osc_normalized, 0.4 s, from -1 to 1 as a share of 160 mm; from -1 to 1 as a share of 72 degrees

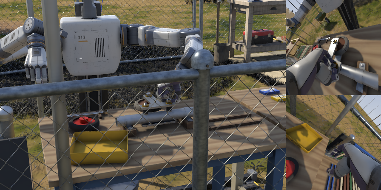R 604 -208 222, 0 0 -100, 100 -1 0, 48, tips 15 15 124, 24 78 125, 6 79 125, -10 40 66, -21 39 60. L 578 272 101, 1 -1 -100, 62 78 0, 11, tips 18 -28 106, 18 -65 108, 7 -44 74, -10 -40 66, -21 -39 60. Base. Camera 2090 -86 651, -94 16 -31, 17 98 -2

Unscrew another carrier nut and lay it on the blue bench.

[0.000, 0.000, 0.000, 0.000, 0.000, 0.000, -0.01, 0.000, 0.000, 0.000, 0.000, 0.000, 0.000, 0.000, 0.000, 0.000, 0.000, 0.000, 0.000, 0.000, 0.000, 0.000, -0.013, -0.004, 0.003, -0.001, -0.002, -0.675, 0.78, 0.000, 0.000, 0.000, 0.000, 0.000, 0.000, 0.000, 0.000, 0.000, 0.000, 0.000, 0.000, 0.000, 0.000, 0.000, 0.000, 0.000, 0.000]
